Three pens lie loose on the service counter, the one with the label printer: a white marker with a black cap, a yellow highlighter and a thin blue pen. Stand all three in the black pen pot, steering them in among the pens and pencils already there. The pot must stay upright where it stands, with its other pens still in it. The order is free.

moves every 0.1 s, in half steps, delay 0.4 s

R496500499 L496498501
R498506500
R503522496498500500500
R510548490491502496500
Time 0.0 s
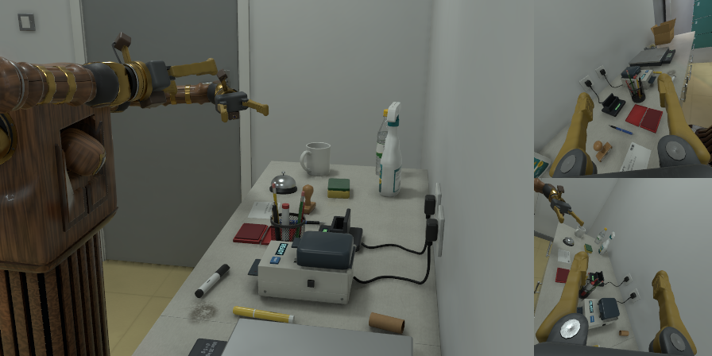C519 R464552548563508577572458445100e388538442 L485595660539509408408506461100e384591705

R520572482479504492500
R527592479462506486500
R530604475444508483500
R527606477429508479500
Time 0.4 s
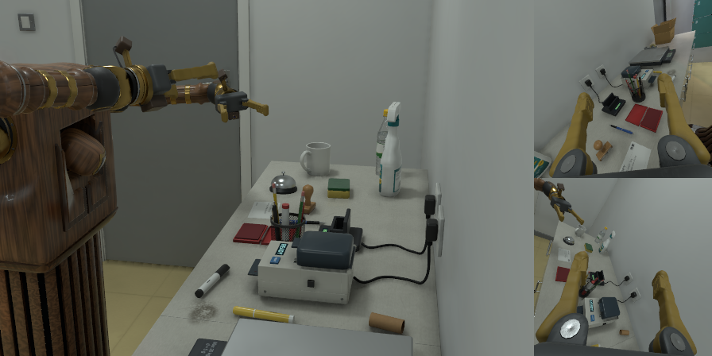C519 R465554548563508577572458445100e388539441 L485595660539508408408506461100e384592705

R521606476421506478500
R517604475417502479500
R513604474414500480500
R512604472413496484500
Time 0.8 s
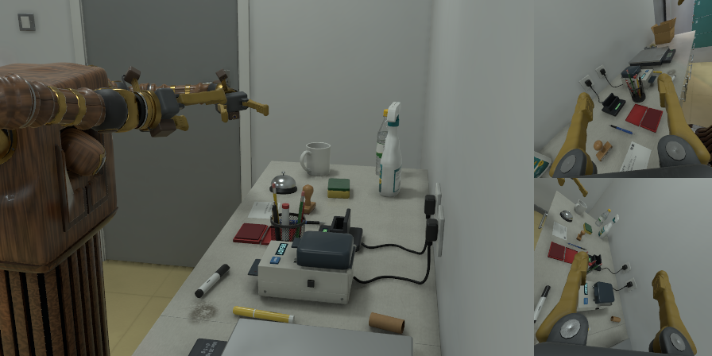C519 R469569544567519572567442453100e391540442 L485595660539508408408506461100e384592705

R510604471413492488490
R510604471412488490500
R512602472413486495481
R513602474414482499500
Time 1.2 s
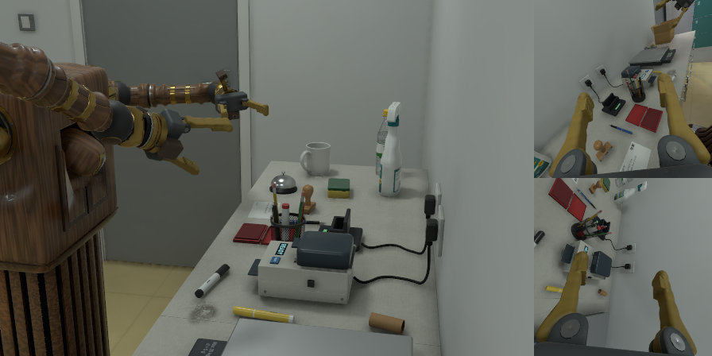C519 R473587540571540558558420485100e394526453 L485595660539508408408506461100e384592705

R515600475416480501483e573480690
R513602476415476505500
R513602476416472510500
R510582482432476511500e558538645
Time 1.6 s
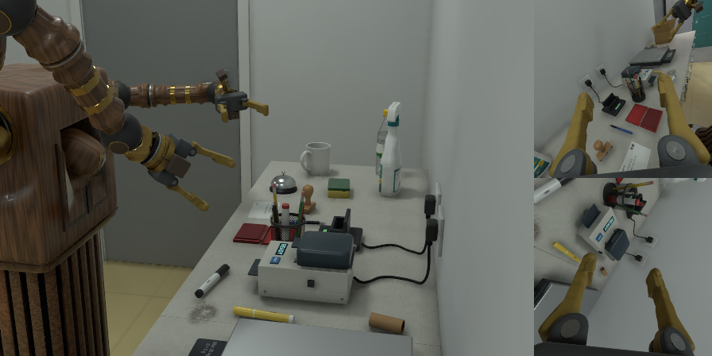C519 R475604535570560539553420528077e401512474 L485595660539508408408506461100e384592705

Re546538563
R499520496e537532487 L495496497
Re532528443
Re532532423
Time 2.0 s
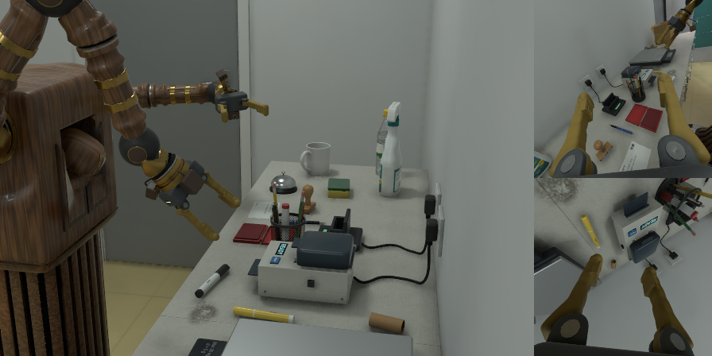C519 R478618532565573519549440564063e410508505 L485595660539508408408506461100e384592705

Re531536417
Re532540413
R496500499498500500487e532546415
R499526494480492506500e540542482
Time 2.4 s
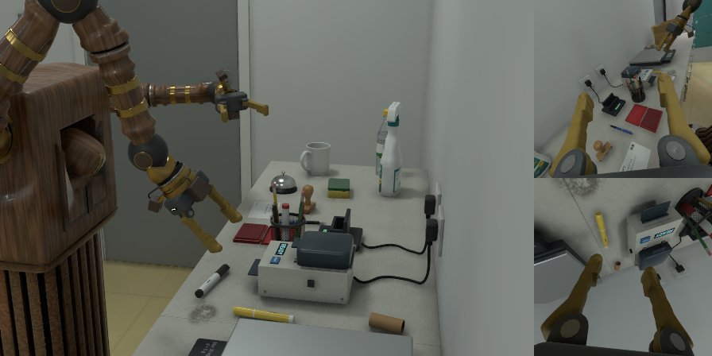C519 R479625530562578510546454576063e414511511 L485595660539508408408506461100e384591705

R504556489459482512500e547538571
R506558491456480514500e545536589
R503540496470486508500e539538541
Re532540474
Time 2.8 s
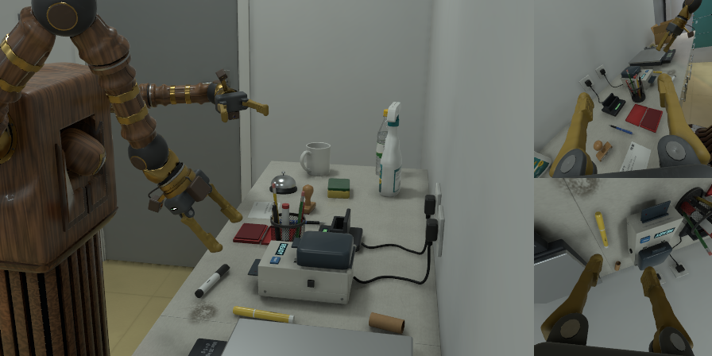C519 R479625530562578510546454576057e416515498 L485595660539508408408506461100e384592705

Re530546435
R495506495496500501486e529554426
R501536494482492509500e539558479
R507572487464482517489e552564547
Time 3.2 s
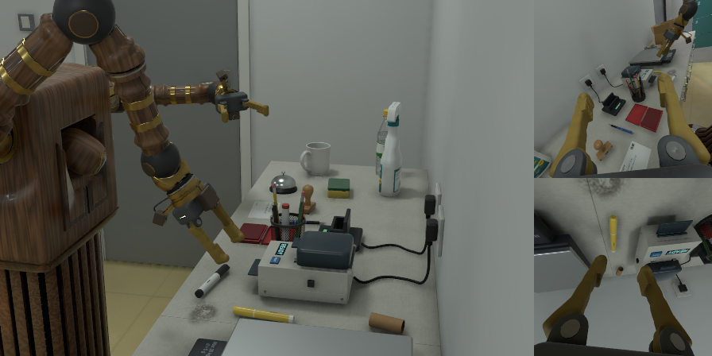C519 R480632529556583499540474588050e421519505 L485595661539508408408506461100e384592705

R509598484460478518500
R511604486464482515500
R506588491478488510500
R504566493
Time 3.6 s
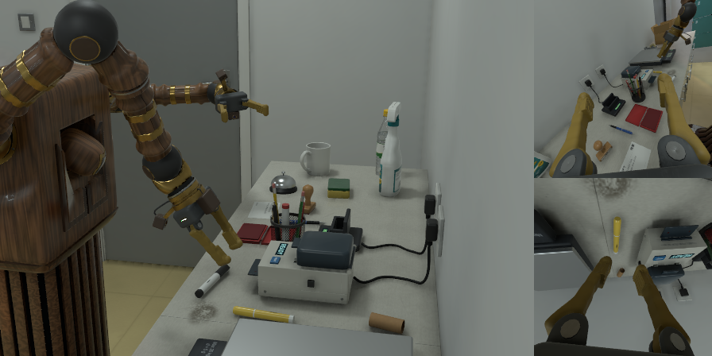C519 R481635528555584496539479590034e424524495 L485595660539508408408506461100e384592705

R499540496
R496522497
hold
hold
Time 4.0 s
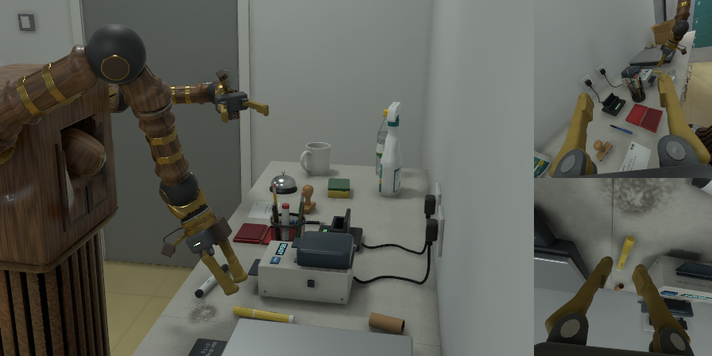C519 R483651526548586485531499595033e432534506 L485595660539508408408506461100e384592705

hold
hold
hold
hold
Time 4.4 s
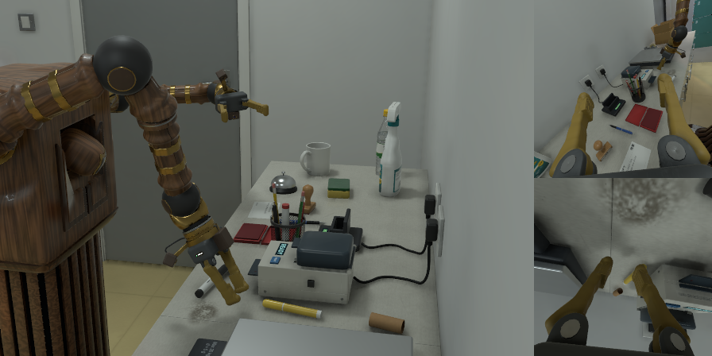C519 R483655526548586485530500595033e434539507 L485595660539508408408506461100e384592705

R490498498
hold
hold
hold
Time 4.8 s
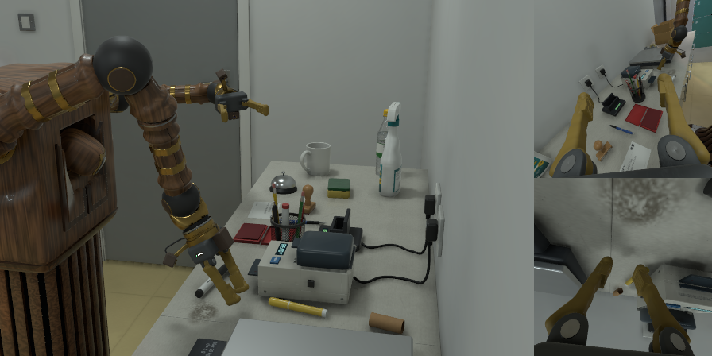C519 R483655526548586485530500595033e434539507 L485595660539508408408506461100e384592705

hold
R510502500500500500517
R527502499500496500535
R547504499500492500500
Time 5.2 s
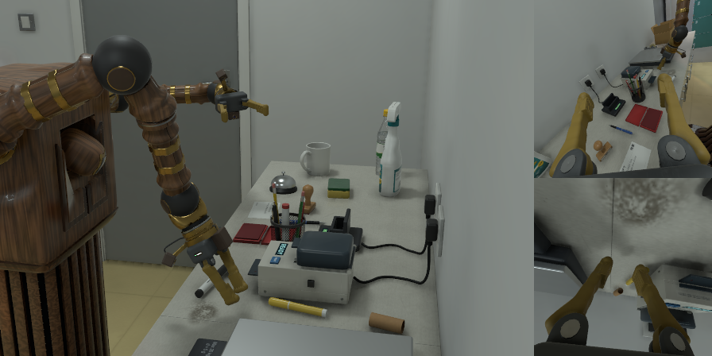C519 R483655526548586485530500595033e434538507 L485595660539508408408506461100e384592705

R557504499500488500531
R559504500498488498500
R553504499498488498500
R543502501
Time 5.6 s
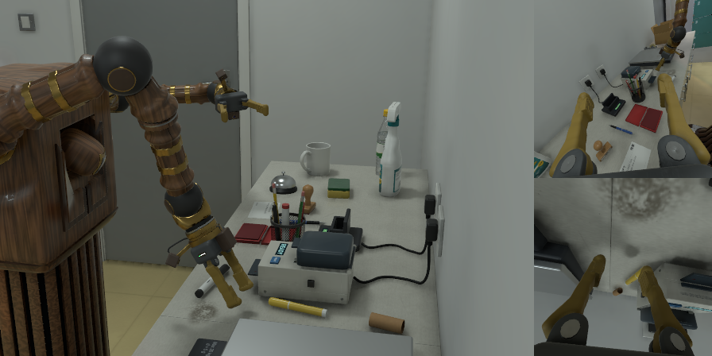C519 R486655526548586485529500596064e435539507 L485595660539508408408506461100e384592705

R533502499
R518500500500498500500
hold
R496500497
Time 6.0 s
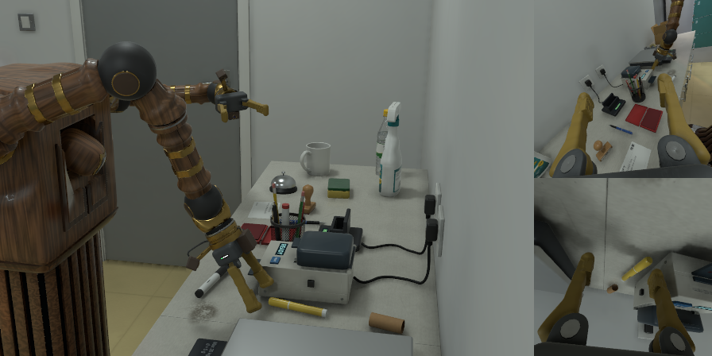C519 R496656526550586488523500597085e436541509 L485595660539508408408506461100e384592705

hold
hold
hold
hold
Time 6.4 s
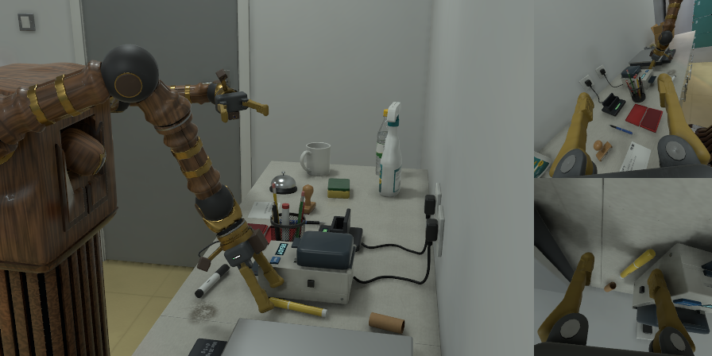C519 R500656526550586489521500598085e436542511 L485595660539508408408506461100e384592705

R494516499
R500530500
R504542499e522566500
R504542499
R503536496
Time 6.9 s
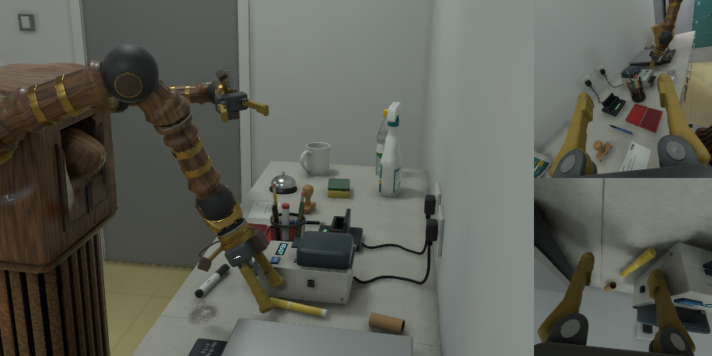C519 R501656526550586489521500598085e436542511 L485595660539508408408506461100e384592705

R499528496
R496518497
hold
hold
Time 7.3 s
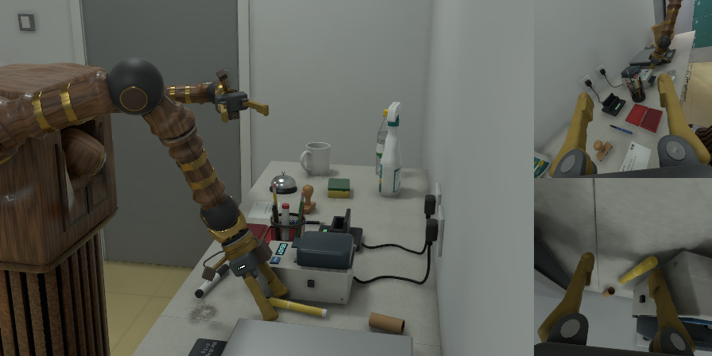C519 R503662526550586489521500598085e438548511 L485595660539508408408506461100e384592705

R491504496500500500460
R491504496500500500460
R491504496500500500460
R490504498500500500460
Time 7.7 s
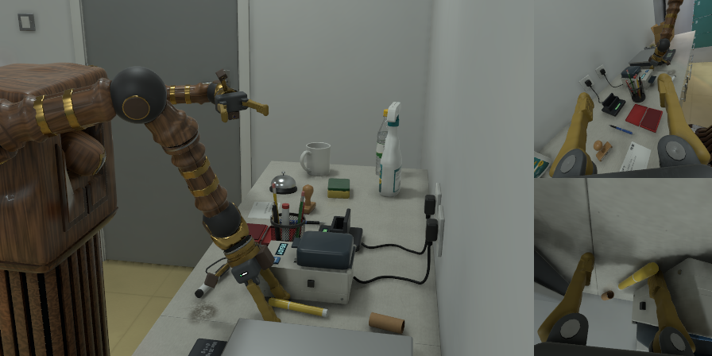C519 R504664526550586489521500598085e439551510 L485595660539508408408506461100e384592705

R492506498500500500460
R492506498500500500490
R494504499500502500478
R493504496
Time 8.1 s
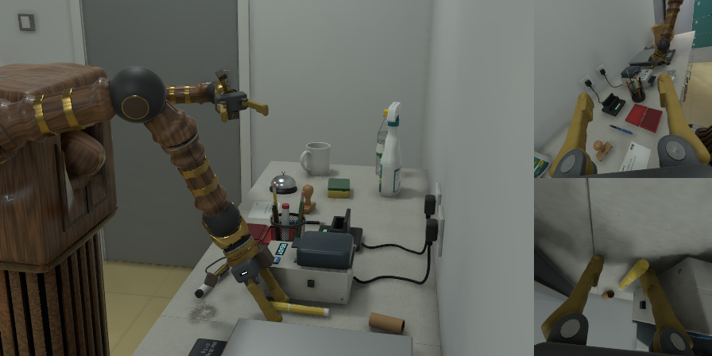C519 R503664526550586489521500598049e439551510 L484595660539508408408506461100e384592705

hold
hold
hold
hold
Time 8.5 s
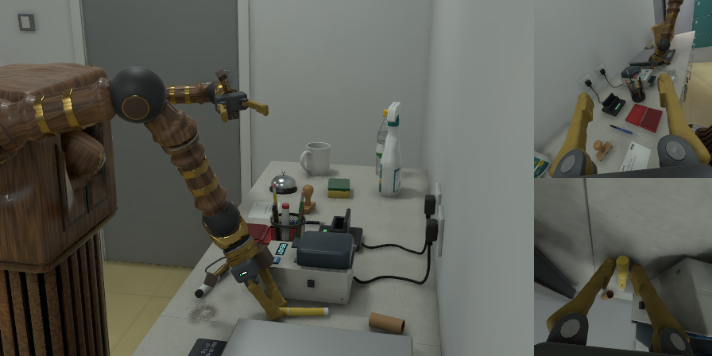C519 R503664526550586489521500598019e439551510 L485595660539508408408506461100e384592705

hold
R492486498
R492466498
R493432505504506499500
R492406511511512496500
R494388521526526493500
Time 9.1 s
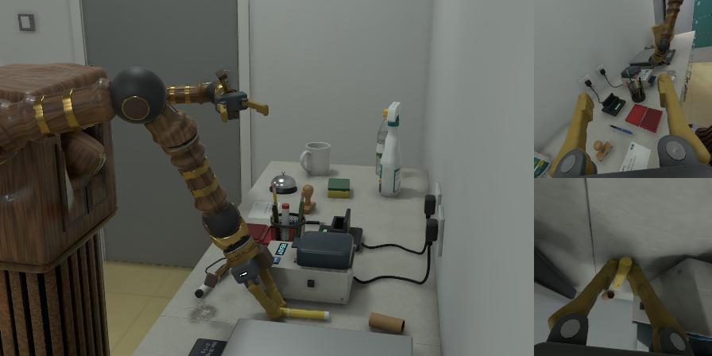C519 R503664526550586489521500598015e439551510 L485595660539508408408506461100e384592705

R496382530538538492500
R498386538553550490500
R499396547559556490500
R499404553563558492500
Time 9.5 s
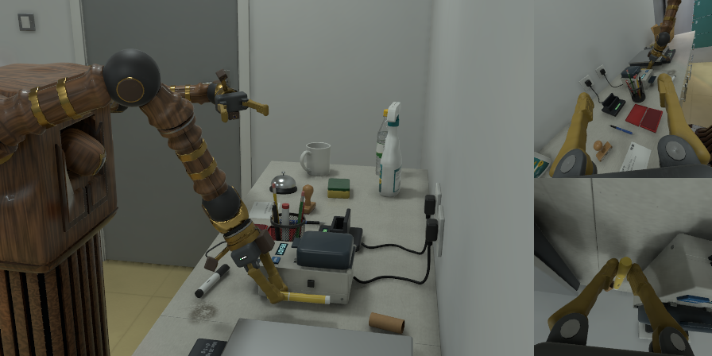C519 R504654527551586491525496597015e437544511 L485595660539508408408506461100e384592705

R500410559564558495500
R503414564566558497500
R504420570568558497500
R505424577567556499500
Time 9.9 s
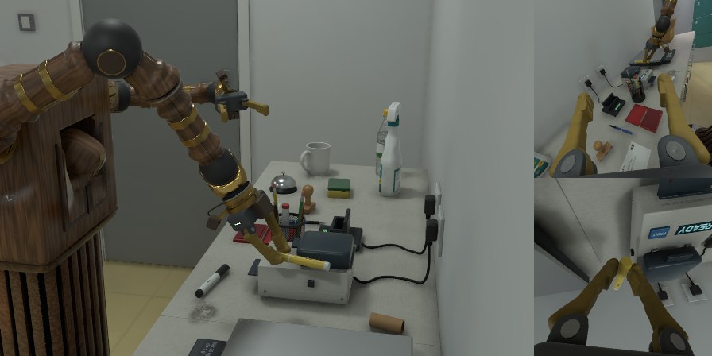C519 R505636534554584500548469582015e431532506 L485595660539508408408506462100e384592705

R504428580569556504500
R505432585570554506500
R505434587570552508500
R506436589569552510500
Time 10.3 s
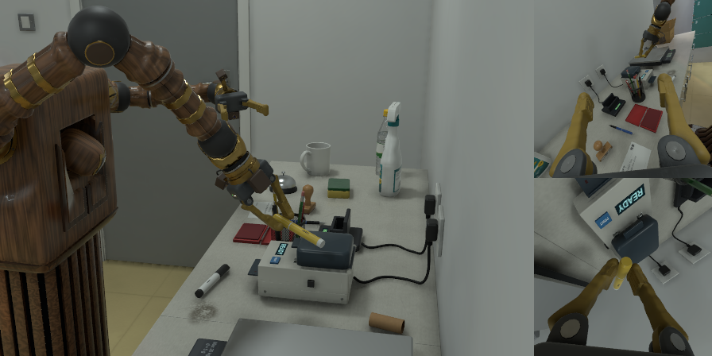C519 R507622544558581512569444546015e427527501 L485595660539508408408506461100e384592705

R506438589571550514500
R506438591572550517500
R504440591572548519500
R504442593571546521500
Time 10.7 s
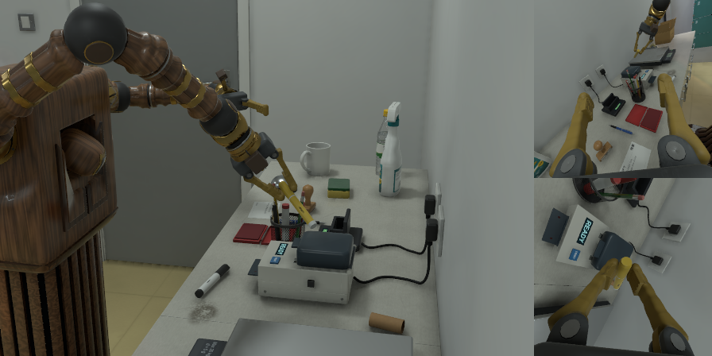C519 R509611557561576524578438500015e426526500 L485595660539508408408506461100e384592705

R505444595571546523500
R506452603569542524500
R506464611565538523500
R504498603551530519500
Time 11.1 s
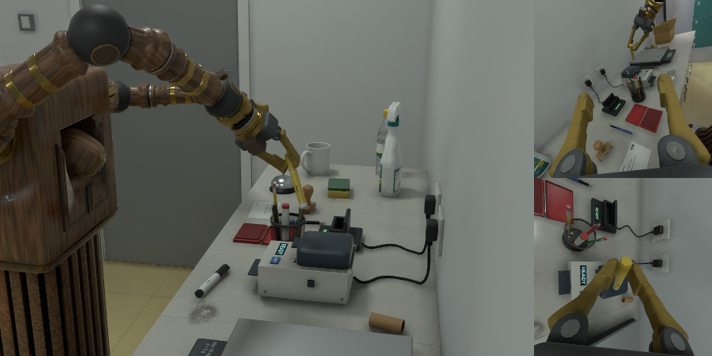C519 R511601571562570536577454456015e427526502 L485595660539508408408506461100e384592705

R501532586536520513500
R495550554521512508500
R492552527
R488538508
